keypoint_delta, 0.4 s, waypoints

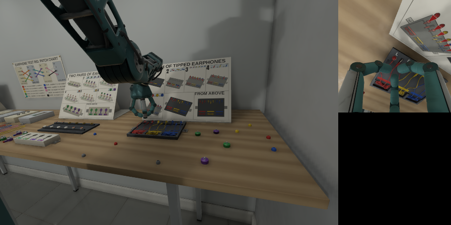R -132 215 652, 0 100 1, 96 0 -28, 15, tips 0 -16 136, 14 8 136, -14 8 136. Base. Camera 255, -3 30 95, 100 10 0

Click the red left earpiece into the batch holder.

R492497513505499501494499499t500503500i498499500m502499500 B500500500
